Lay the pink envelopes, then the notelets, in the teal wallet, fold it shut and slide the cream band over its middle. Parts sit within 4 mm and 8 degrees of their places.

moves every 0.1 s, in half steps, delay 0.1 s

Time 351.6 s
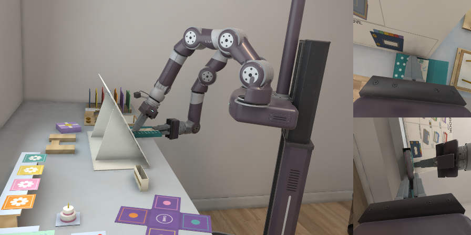C514 R486610615418500443500400500012e545543647 L466608601454587483465500594000e523500588

hold
hold
hold
hold
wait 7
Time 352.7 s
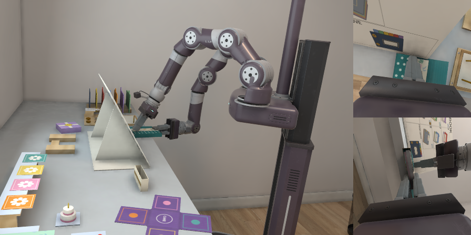C514 R486610615418500443500400500012e545543647 L466608601454587483465500594000e523500588

hold
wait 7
L501502502
L501498502
L502494501
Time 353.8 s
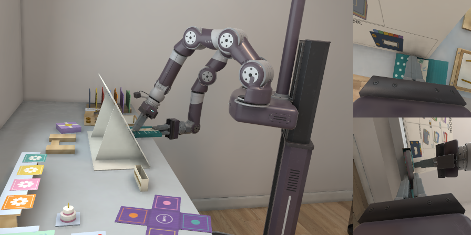C514 R486610615418500443500400500012e545543647 L466608601454587483465500594000e523500588

L503492497
L504492493
L504498491
L504506493
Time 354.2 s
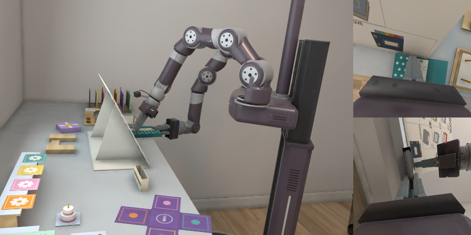C514 R485610614418500443500400500012e545543647 L466607601454587483466500594000e523499587

L503508495
L501506498
hold
hold
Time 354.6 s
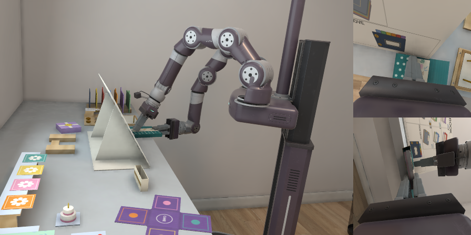C514 R486610614418500443500400500012e545543647 L466608600454587483466500594000e523499587

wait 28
L502504499
L501504502
hold
L499502504
hold
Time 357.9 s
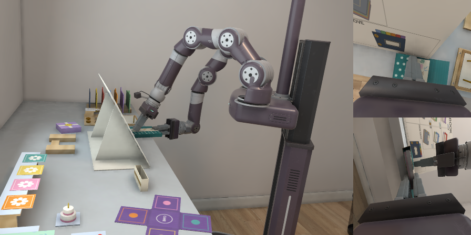C514 R486610614418500443500400500012e545543647 L466608600454587483465500594000e523499587

hold
hold
hold
hold
R502498499500500500511
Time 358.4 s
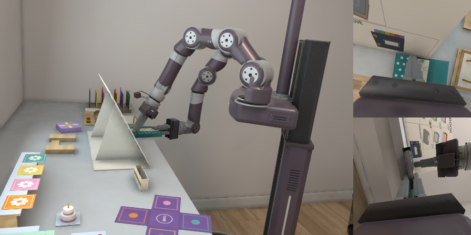C514 R485610614418500443500400500012e545543647 L466608601454587483466500594000e523500588

hold
hold
hold
hold
hold
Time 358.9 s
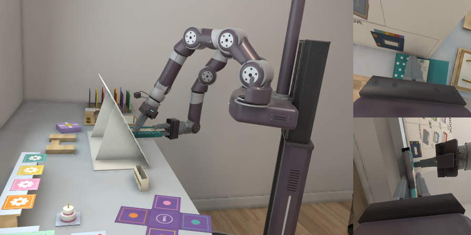C514 R486610614418500443500400500023e545543647 L466608601454587483466500594000e523500588

R506498486
R511498474
R511498472
R510500476
R506500486
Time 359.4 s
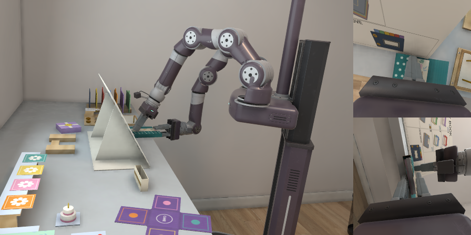C514 R487610610418500443500400500023e545543643 L466608601454587483466500594000e523500588

hold
R502498499
R502498499501500502489
hold
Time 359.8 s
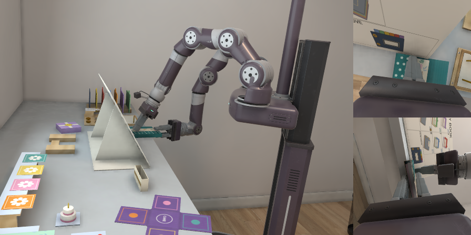C514 R488610609418500443500400500023e545543642 L466608601454587483466500594000e523500588

hold
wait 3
L501496498
L503492497
L503494495
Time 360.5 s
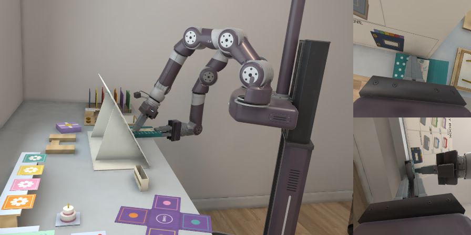C514 R488610609418500443500400500015e546543642 L466608601454587483466500594000e523499588

L505500494
L503506495
L501506498
hold
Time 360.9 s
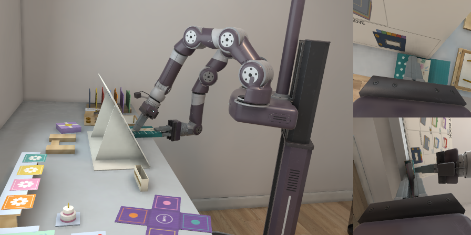C514 R488610609418500443500400500015e546543642 L466608600454587483466500594000e523499587

hold
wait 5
R502498499502500499540
R502498499502500499540
R502498499500500500540
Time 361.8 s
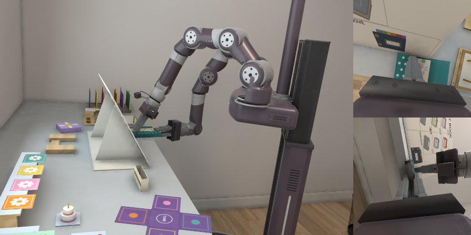C514 R488610609418500443500400500016e545543642 L466608600454587483466500594000e523499587

R500498500500500500517
hold
hold
hold
hold
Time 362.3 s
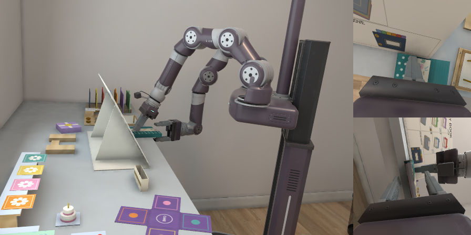C514 R488610609418500443500400500064e545543642 L466608600454587483466500594000e523499587

R507502504
R515506510500498500500
R528516519500496500500
R534524532500496500500
R519530553
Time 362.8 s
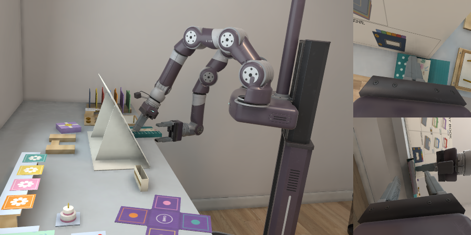C514 R491612611419500442500400500064e546544645 L466608600454587483466500594000e523499587

R498534567500498500500
R483538578
R473538581
R469534573
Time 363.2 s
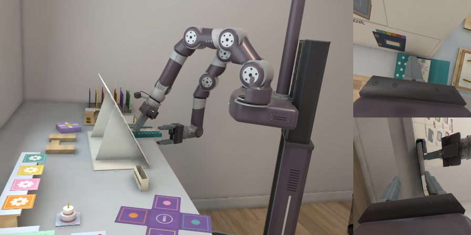C514 R491619625420500441500400500064e549552657 L466608600454587483466500594000e523499587

R463526559
R454512530e502526506 Le496504501
R451496502
R463474488
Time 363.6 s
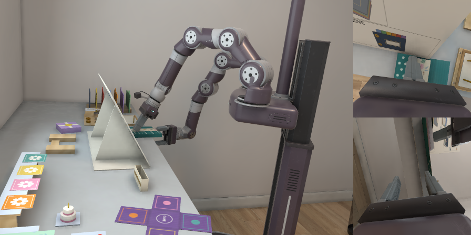C514 R483625637420499440500400501064e550561663 L466608600454587483466500594000e523499587

R481458485
R497450482
R505448474
R509450466
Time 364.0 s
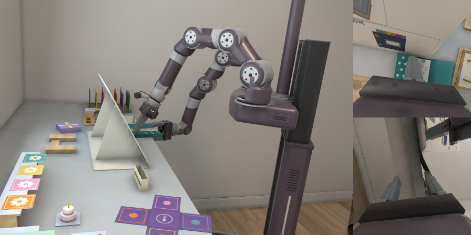C514 R478618635419500441500400500064e547554661 L466608600454587483466500594000e523499587

R511456459
R514464456
R518472453
R518484453
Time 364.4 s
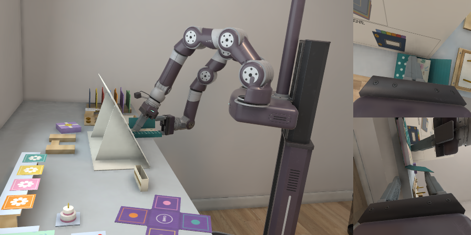C514 R480609627419501441499400500064e546543656 L466608600454587483466500594000e523499587

R518494453
R517502458
R514506463501500502491
R513506471
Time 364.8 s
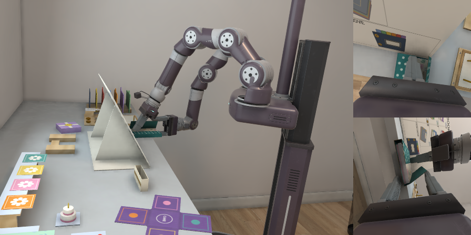C514 R484607617419500441500400500064e546540649 L466608600454587483466500594000e523499587

R510506478500500500487
R506506486
R503506489500498500487
R503506489
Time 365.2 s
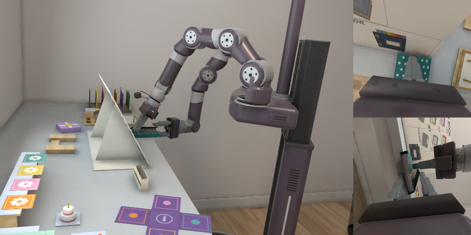C514 R486609613419500441500400500042e546542646 L466608600454587483466500594000e523499587

R505508488500500500491
R506506486
R502500487
R502500491
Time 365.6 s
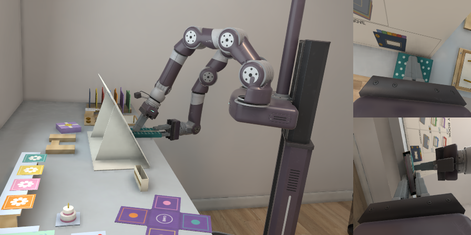C514 R487610611419499441500400501021e546543644 L466608600454587483466500594000e523499587

hold
hold
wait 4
R499500498500500500520
hold
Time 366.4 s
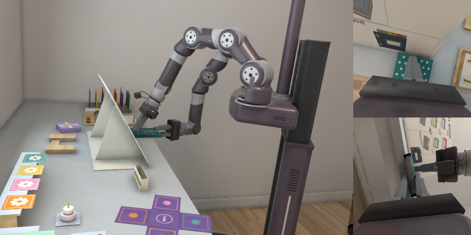C514 R487610610419500441500400500021e546543644 L466608600454587483466500594000e523499587

hold
hold
hold
L501502502
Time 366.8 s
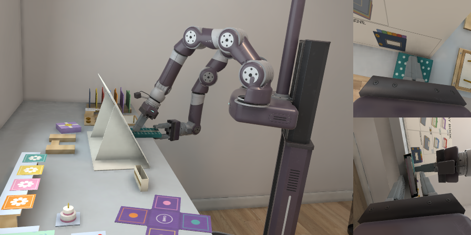C514 R487610610419500441500400500041e546544644 L466608600454587483466500594000e523499587

R502498499500502500500 L501504504
R503498497500506500500
R503498495500508500500
R503498495500510500500
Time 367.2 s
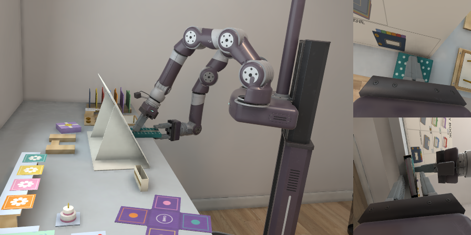C514 R487610609418500443500400500041e546543643 L466608600454587483466500594000e523499587

R503498495500508500489
R503498495
hold
hold
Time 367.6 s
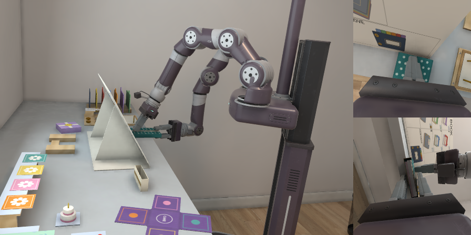C514 R488610608415500447500400500030e546543640 L466608600454587483466500594000e523499587

R502500499500500500491
R501500498
hold
hold
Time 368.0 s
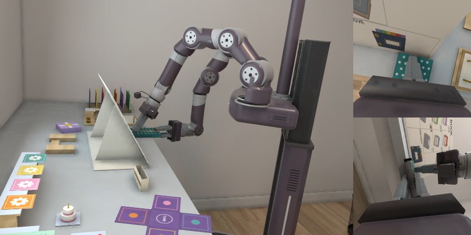C514 R488610608415500447500400500021e546543639 L466608600454587483466500594000e523499587

hold
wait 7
R502498499500500500494
hold
hold
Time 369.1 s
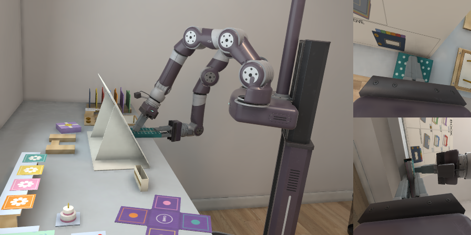C514 R488610608415500447500400500015e546543639 L466608600454587483466500594000e523499587

R500498500
R500498500500500500497
hold
hold
hold
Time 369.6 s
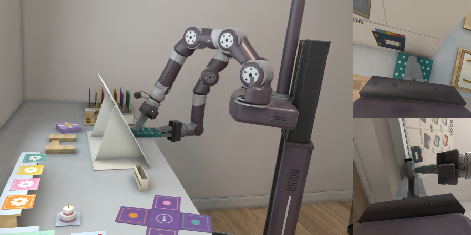C514 R488610608415500447500400500015e546543639 L466608600454587483466500594000e523499587

hold
R500498500500500500495 L502502499
L504498499
R500498500500500500504 L505486496
L509472493501502502538
R503496497 L516456485499504504500
R504490499 L522444475497506505500
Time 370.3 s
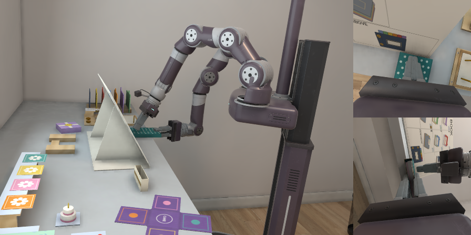C514 R487610608415500447500400500015e546543640 L467605600454587484466500594015e524497587

R506476500 L525440470498510507500
R509464504 L523446471498516507500
R513454511501496502500 L515460479497522505500
R515446525501492502500 L505474490497528503500
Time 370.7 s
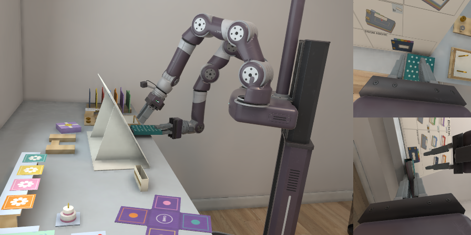C514 R489606609415501447499400500015e547538640 L471593594448585487474499597038e531486580

R520446546500486500500 L499482496498534501500
R522448562500478500500 L499486498499536498500
R525448572501474502500 L500488500499536498500
R527450578501472502500 L498488501498536499500
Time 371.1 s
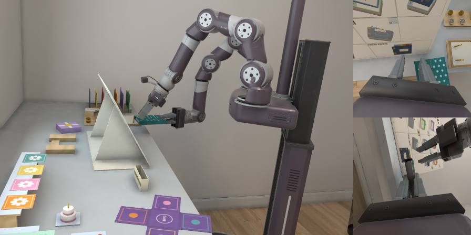C514 R492595618421501439499400500015e549527652 L472589593446584499498500600038e534482574

R527450580500472500500 L498488501498536499500
R530450581500472500500 L498488501500536500500
R529450579500474500500 L500488500500536500500
R528450577500474500500 L500488500499534498500
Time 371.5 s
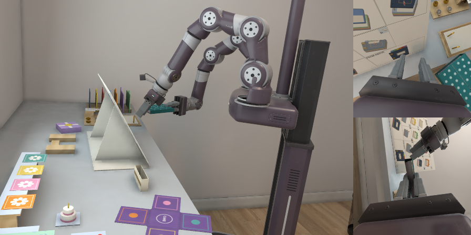C514 R498584634435501424499400500015e553518669 L471587594448585513526501597038e537481568

R524454570500476500500 L499488498499536498500
R522462560500478500500 L501488498499536498500
R515476539499486502500 L501488498500536500500
R509486518499494502500 L501488498500536500500
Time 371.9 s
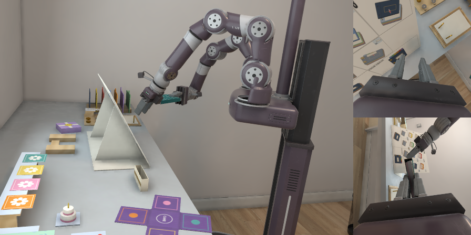C514 R503574650450501414499400499014e557514679 L471585594455585525551501586038e540483562

R504494505500498500500 L501488498499536498500
L499488498499536498500
L499490498499536498500
L501490498499536498500
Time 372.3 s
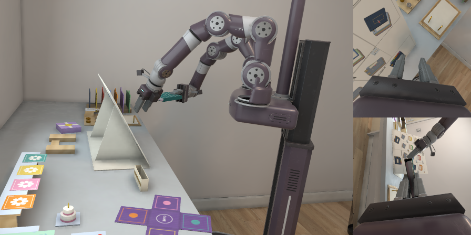C514 R504573652452500412500400500014e557514681 L471582594464586536572501569038e540485558

L501488498499536498500
L503488497500534500500
L503490497500532500500
L501490498499526498500
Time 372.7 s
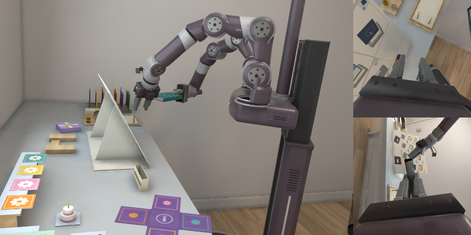C514 R504573652452500412500400500014e557514681 L471580594476586544588501547038e537487556

L501494498499518498500
L501496498500510500500
hold
Re503506495 Le498498501
